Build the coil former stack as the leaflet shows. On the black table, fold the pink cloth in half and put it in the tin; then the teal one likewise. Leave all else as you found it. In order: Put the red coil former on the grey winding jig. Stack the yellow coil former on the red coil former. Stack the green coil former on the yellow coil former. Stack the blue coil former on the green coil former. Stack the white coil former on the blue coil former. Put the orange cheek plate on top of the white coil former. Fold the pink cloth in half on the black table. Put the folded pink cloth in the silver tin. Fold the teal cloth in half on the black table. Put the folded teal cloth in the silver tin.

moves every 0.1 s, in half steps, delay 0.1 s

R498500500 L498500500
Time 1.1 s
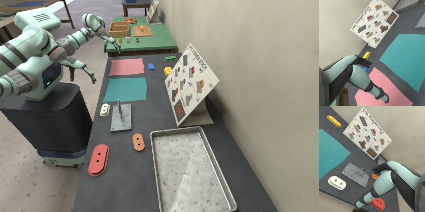C543 R417589390500600500600500493081t513490603i518589604m503590605e349566335 L423601493500600500400500507081t513510603i518411604m503410605e386579565

hold
R497502505504500501500
R498506512512500502500
R499508520519500505500
R497510529528500508500
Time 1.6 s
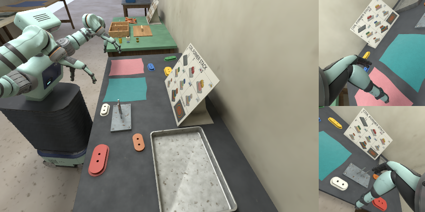C543 R417589391499600504600501493081t513490603i518589604m503590605e349567334 L423601494500600500400500507081t513510603i518411604m503410605e386579565

R496508537536500510500
R495506545545502513500
R496500551556506517500
R497492555564510522500
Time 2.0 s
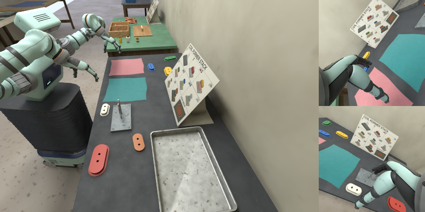C543 R416591400491595530599511494081t513490603i518589604m503590605e350569334 L423601493500600500400500507081t513510603i518411604m503410605e386579565

R499480557573514524500
R503464554582520529500
R512448547591526535500
R523432531598530542500
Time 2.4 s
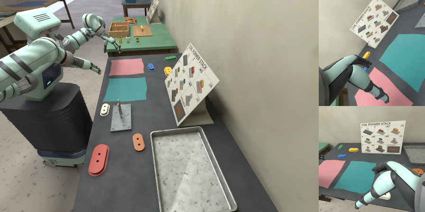C543 R416585414482563576595532495081t513490603i518589604m503590605e351573332 L423601493500600500400500507081t513510603i518411604m503410605e386579565

R538420508604536550500
R556416483609542555500
R573420451613548560500
R587434414616554566500
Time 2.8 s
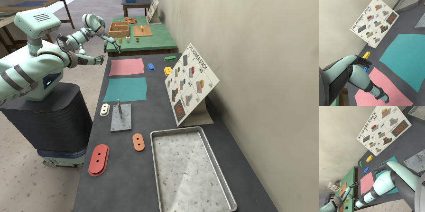C543 R426566417498487599577563510081t513490603i518589604m503590605e350578330 L423601493500600500400500507081t513510603i518411604m503410605e386579565

R598456380619556569500
R599488352622558573500
R593528330622562575500
R577562321622566573500
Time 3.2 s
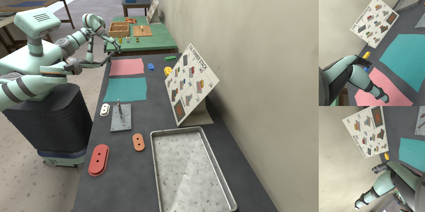C543 R448555391555431546550572548081t513490603i518589604m503590605e347582328 L423601493500600500400500507081t513510603i518411604m503410605e386579565

R559570318622566565500
R544566326625564556500e512518498
R528570343628562550500e522522500
R508584369627558546500e525520502
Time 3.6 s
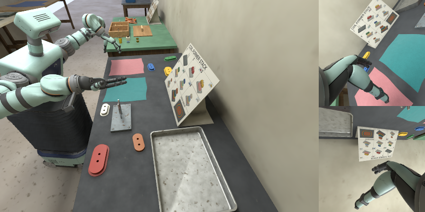C543 R464569348584468456553535577081t513490603i518589604m503590605e346585327 L423601493500600500400500507081t513510603i518411604m503410605e386579565

R491592398623554542500e525522502
R478594429614550542500e518524501
R471592458608544541500e523520502
R464582480600540540500e518518501
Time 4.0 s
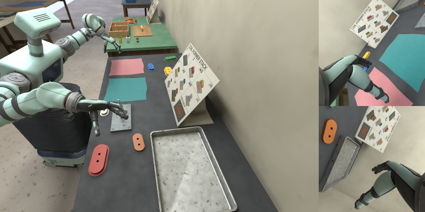C543 R462592324556550434579489560081t513490603i518589604m503590605e350589327 L423601493500600500400500507081t513510603i518411604m503410605e386579565

R461568498591534537500e517524503
R463554510583526533500e516524501
R464542516574522530500e508518501
R466530518563518528500e512518502
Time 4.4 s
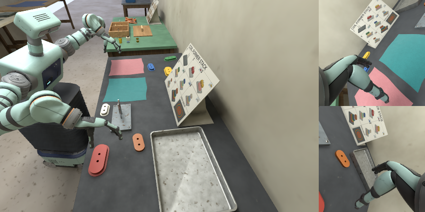C543 R454609324523595478595483526081t513490603i518589604m503590605e353594327 L423601493500600500400500507081t513510603i518411604m503410605e386579565

R468518515553514524500
R464508504540510522500
R458500481523508516500
R459490460504504510500e487496496
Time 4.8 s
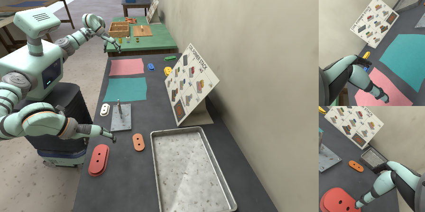C543 R446614328504599517599495510081t513490603i518589604m503590605e353596327 L423601493500600500400500507081t513510603i518411604m503410605e385579565

R465488463493502505500
R481494481492502503500
R493498495
hold
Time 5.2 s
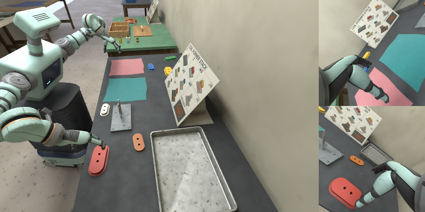C543 R439612321499599517600500507081t513490603i518589604m503590605e350594326 L423601493500600500400500507081t513510603i518411604m503410605e385579565

hold
R498498500
R498502500t500504501i500496501m500496500
R498516500m500495500
R498534500t500504501i500495501m500495500
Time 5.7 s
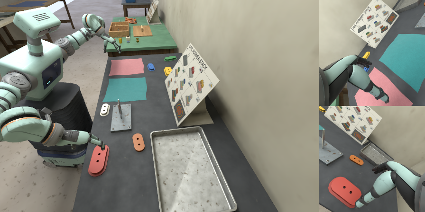C543 R439612321499599516600500507081t513490604i518588605m503589605e350594326 L423601493500600500400500507081t513510603i518411604m503410605e385579565

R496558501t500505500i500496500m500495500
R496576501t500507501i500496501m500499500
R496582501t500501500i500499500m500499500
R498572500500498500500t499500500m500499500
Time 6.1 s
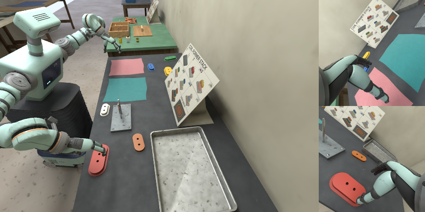C543 R439624321499599516600500507073t513497605i518582606m503583605e347597325 L423601493500600500400500507081t513510603i518411604m503410605e385579565

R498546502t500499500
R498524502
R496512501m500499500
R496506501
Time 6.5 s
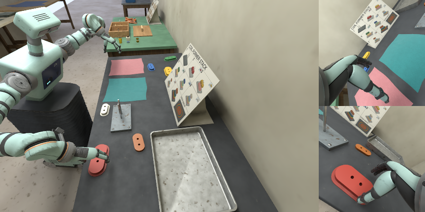C543 R439635321499599516600500508073t513497605i518582606m504582605e345601324 L423601493500600500400500507081t513510603i518411604m503410605e385579565

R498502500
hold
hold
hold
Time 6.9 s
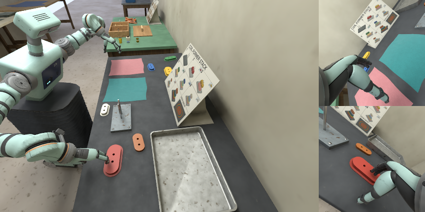C543 R439636320499599516600500508072t513497605i518582606m504582605e345601324 L423601493500600500400500507081t513510603i518411604m503410605e385579565

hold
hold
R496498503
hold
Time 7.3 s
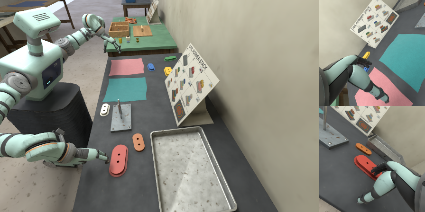C543 R439636320499599516600500508072t513497605i518582606m504582605e345601324 L423601493500600500400500507081t513510603i518411604m503410605e385579565

hold
hold
R510498500
R524492500
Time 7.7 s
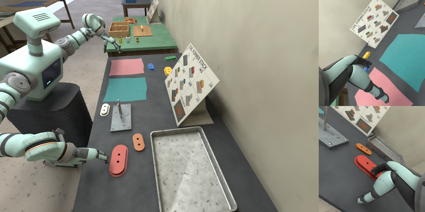C543 R439636321499599516600500508072t513497605i518582606m504582605e345601324 L423601493500600500400500507081t513510603i518411604m503410605e385579565

R547486500500502500500
R567482501
R575488502
R569500503498502498500
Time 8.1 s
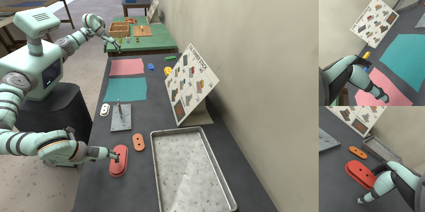C543 R451633320498599517600500507072t513497605i518582606m504582605e357605328 L423601493500600500400500507081t513510603i518411604m503410605e385579565

R543510503
R514514502
R502512500
R498508500
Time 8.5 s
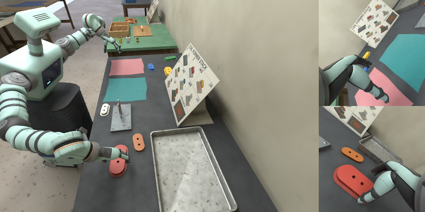C543 R459635321499599516600500507072t513497605i518582606m504582605e369607335 L423601493500600500400500507081t513510603i518411604m503410605e385579565

hold
R498502500
hold
hold
hold
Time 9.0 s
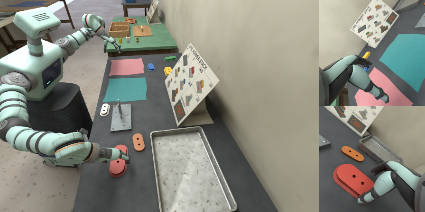C543 R459636321499599516600500507072t513497605i518582606m504582605e369607335 L423601493500600500400500507081t513510603i518411604m503410605e385579565

R500512500
R502524498t500501500i500498500m500497500
R500528498t500504500i500496500m500495500
R498524500i500496500m500495500
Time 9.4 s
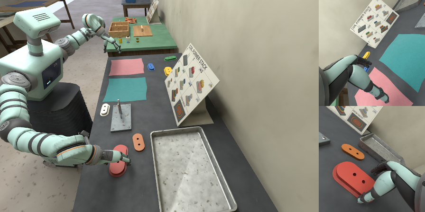C543 R459640320499599516600500506071t513498605i518581606m504580605e369608335 L423601493500600500400500507081t513510603i518411604m503410605e385579565

R498516500i500496500m500495500
R498508500t500503500i500496500m500495500
R498504502t500503500i500496500m500495500
R498504502t500503500i500496500m500495500
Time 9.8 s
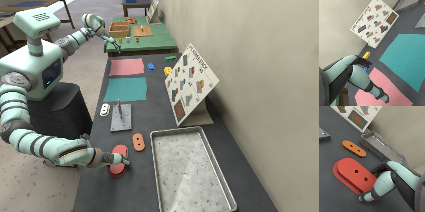C543 R459643320499599516600500507061t513502605i518576606m504574605e369610335 L423601493500600500400500507081t513510603i518411604m503410605e385579565

Rt500503500i500496500m500495500
Rt500503500i500496500m500495500
Rt500503500i500496500m500500501
Rt500498500i500496500
R496504501500500502500t500503500i500498500m500498500
Rt500514499i500492499m500494499
Rt501525497i500485498m500491499
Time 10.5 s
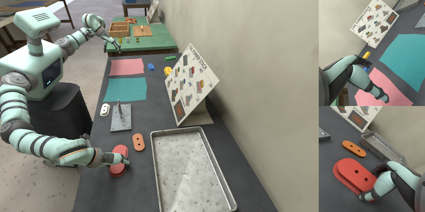C543 R459643320500599516600499507055t513505605i518571606m504574605e369611335 L423601494500600500400500507081t513510603i518411604m503410605e385579565

Rt501527496i500482498m500489499
R498500500t502528495i499481497m500487498
R498492500
R496478503
R495452509i500482497
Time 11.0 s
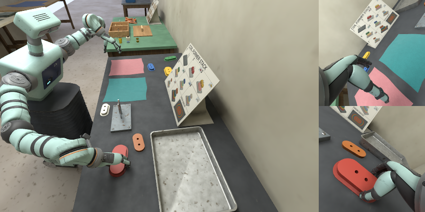C543 R459642320499599516600500506053t513506605i517569605m503573605e369610335 L423601493500600500400500507081t513510603i518411604m503410605e385579565

R495432519
R492426540500498500500
R490430561e486470490
R488438575500498500500e486474490
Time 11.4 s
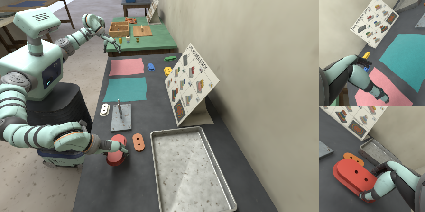C543 R458628326499599515600500507053t513506605i518569605m503573605e368605334 L423601493500600500400500507081t513510603i518411604m503410605e385579565

R487444581502496500500e489478494
R488448585502496500500e496478499
R488452587500496500500
R487460589500496500500
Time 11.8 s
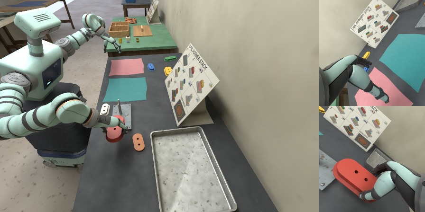C543 R456616344499599515600500509053t513506605i518569605m503573605e365599332 L423600493500600500400500507081t513510603i518411604m503410605e386579565

R487468593502496500500
R488480595502496500500
R486488596502496500500
R487494589502496500500
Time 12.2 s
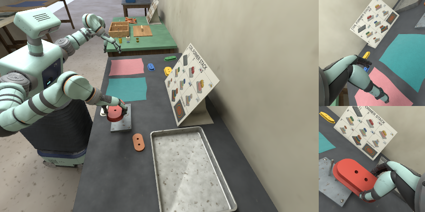C543 R454611364499599515599500512053t513506605i518569605m503573605e367597333 L423601493500600500400500507081t513510603i518411604m503410605e385579565

R489498577500496500500
R492498552
R494500527
R496500513
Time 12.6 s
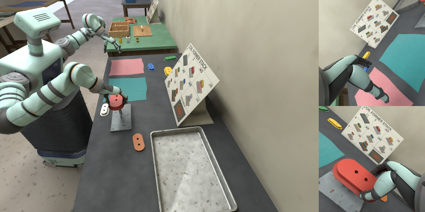C543 R452610379498599514599500514053t513506605i518569605m503573605e370596336 L423601494500600500400500507081t513510603i518411604m503410605e385579565

R497498509
R497498505
hold
R498500500
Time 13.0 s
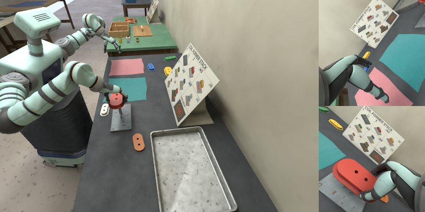C543 R452610380498599515599500514053t513506605i518569605m503573605e370596336 L423601493500600500400500507081t513510603i518411604m503410605e385579565

hold
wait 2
R498506500504500497500
R500516500
R502520500504500499500
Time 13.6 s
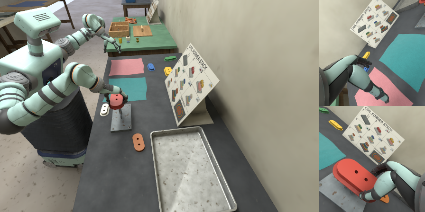C543 R452611380499599516599498514053t513506605i518569605m503573605e370597336 L423601493500600500400500507081t513510603i518411604m503410605e385579565

R500520500504500499500
R498522500
R498522500
R498530500
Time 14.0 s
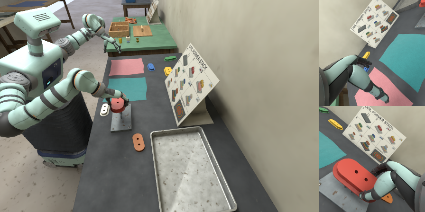C543 R452616380500598518599498514053t513506605i518569605m503573605e369599335 L423601493500600500400500507081t513510603i518411604m503410605e385579565

R498542500
R498556500
R498564500
R498564500
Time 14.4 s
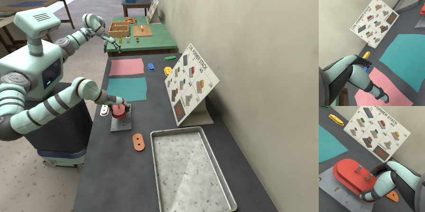C543 R452627380500598518599498514053t513506605i518569605m503573605e368603334 L423601493500600500400500507081t513510603i518411604m503410605e385579565

R498558500
R498542500
R498526500t501522497i499487498m500491499
R498512500t500507500i500496500m500497500
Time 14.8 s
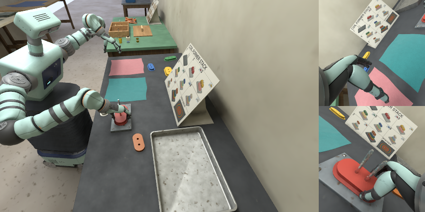C543 R452638380500598518599498514053t513506605i518569605m503573605e366608333 L423601493500600500400500507081t513510603i518411604m503410605e385579565

R498504500t500499500i500501500m500501500
Rt500499500i500501500m500502500
Rt500498500i500502500m500503500
Rt500498500i500502500m500504500
Rt500495500i500507500m500507500
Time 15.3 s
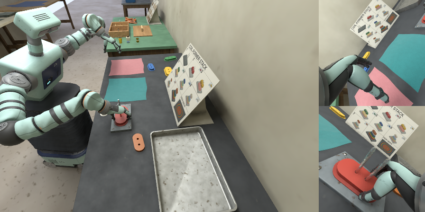C543 R452639380500598518599498514056t513504605i518571605m503574605e366609333 L423601493500600500400500507081t513510603i518411604m503410605e385579565

Rt500493500i500509500m500506500
Rt500493500i500507500m500503500
hold
R498494500t500501500
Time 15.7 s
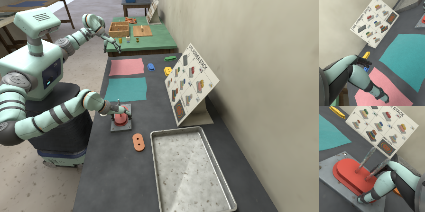C543 R452639380499598518599498514070t513497605i518579606m503581605e366609333 L423601493500600500400500507081t513510603i518411604m503410605e385579565

R498486500
R498468500
R498446500
R498428500
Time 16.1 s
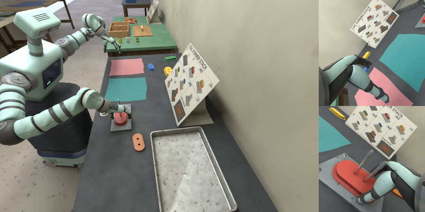C543 R452636380500598518599498514070t513498605i518580606m503580605e366608333 L423601493500600500400500507081t513510603i518411604m503410605e385579565

R498416502
R498416500
R498424500
R498440500
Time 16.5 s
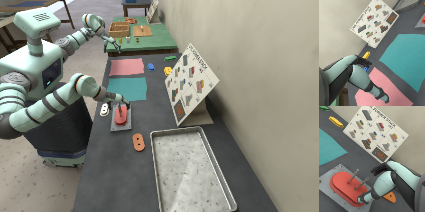C543 R452619380500598518599498514070t513498605i518580606m503580605e369600334 L423601493500600500400500507081t513510603i518411604m503410605e385579565

R498462500
R498478500
hold
hold
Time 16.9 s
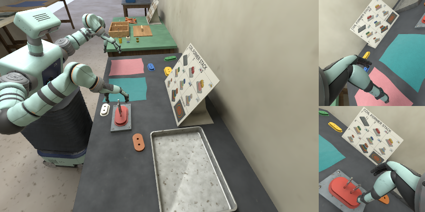C543 R452609380499598518599498514070t513498605i518580606m503580605e370596336 L423601493500600500400500507081t513510603i518411604m503410605e385579565

hold
hold
hold
B505504503
B514512509
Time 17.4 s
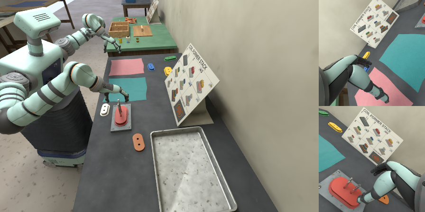C543 R452609380500598518599498514070t513498605i518580606m503580605e370596336 L423601494500600500400500507081t513510603i518411604m503410605e385579565

B524520515
B533527521
B540533525
B544537528
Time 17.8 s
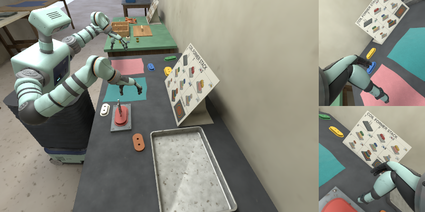C543 R469609398499598518598498519070t513498605i518580606m503580605e386597347 L434601509500600500400500501081t513510603i518411604m503410605e391579577

B546539530
B547539530
B545538529
B541535526
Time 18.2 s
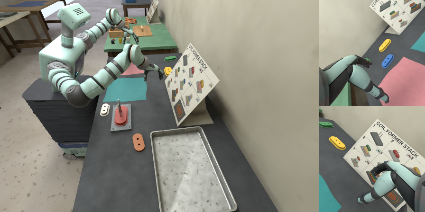C543 R495609430497598517596498528070t513498605i518580606m503580605e416596371 L450601538500600500400500492081t513510603i518411604m503410605e401579601

B534529522
B526522517
B517514511
B508506505
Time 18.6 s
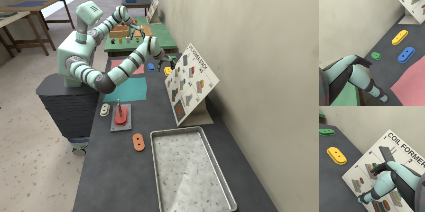C543 R511609454496598517594498534070t513498605i518580606m503580605e438596392 L459601559500600500401500486081t513510603i518411604m503410605e407579620

hold
hold
hold
hold
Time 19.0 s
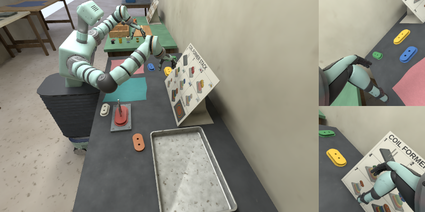C543 R511609455496598517594498534070t513498605i518580606m503580605e441596394 L459600559500600500401500486081t513510603i518411604m503410605e408579622

hold
hold
hold
R500492510t500501500m500499500
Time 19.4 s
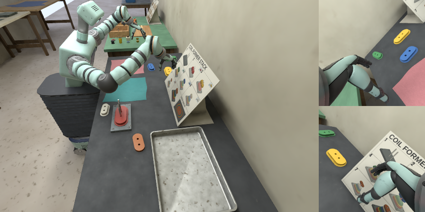C543 R512609455496598517594498534070t513498605i518580606m503580605e441596394 L459601560500600500401500486081t513510603i518411604m503410605e408579622

R501482522500502500500t500507500i500496500m500497500
R504466540498506500500t500502500i500499500m500499500
R508452554496508500500t500508500i500495500m500497500
R509440568498510500500t500498500i500501500m500500501
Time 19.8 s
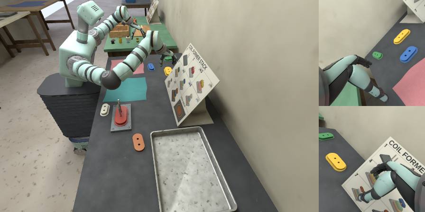C543 R513604461496599516595499532064t513502605i518578606m503579605e444594398 L459601560500600500401500486081t513510603i518411604m503410605e408579622

R509440576498510500500m500501500
R510466585496510498500m500501500
R512498589496512498500
R511538577498510500500
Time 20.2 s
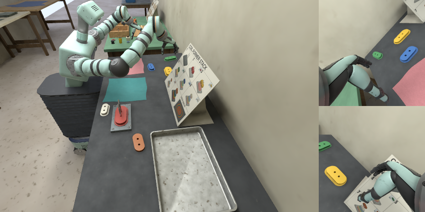C543 R516594479497599514597499524065t513501605i518578606m503579605e452587414 L459601560500600500401500486081t513510603i518411604m503410605e408579622

R507572558500508500500t500499500
R504588548500508498500
R504592544498506498500
R504592544498504500500
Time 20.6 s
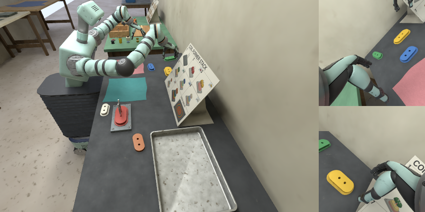C543 R518610492498599513598500518066t513500605i518579606m503579605e457592422 L459601560500600500401500486081t513510603i518411604m503410605e408579622

R504590542500506500500
R504586534
R503578524500502500500
R499554512500502500500
